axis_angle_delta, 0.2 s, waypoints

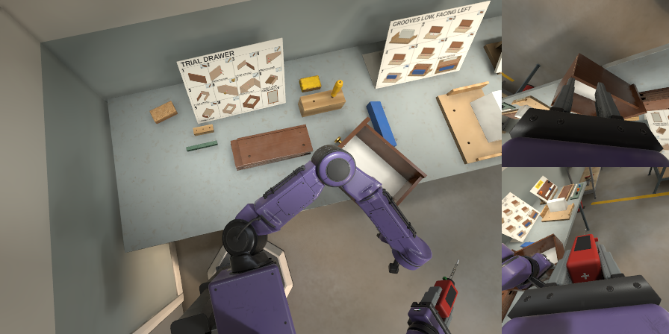R 540 -51 1187, 80 28 -52, 27 -96 -11, 46. L 541 152 1027, 23 28 -93, -79 61 -1, 40. Base. Camera 94 242 2008, 5 24 -97, 97 -25 -1

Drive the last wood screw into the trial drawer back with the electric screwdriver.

right position: -3.1 2.6 -5.6; rotation: -0.29 -0.84 0.46 11.6; gripper: 3.6
left position: 2.0 2.1 0.6; rotation: -0.14 0.11 -0.98 10.3
base: 0.0 0.0 0.0
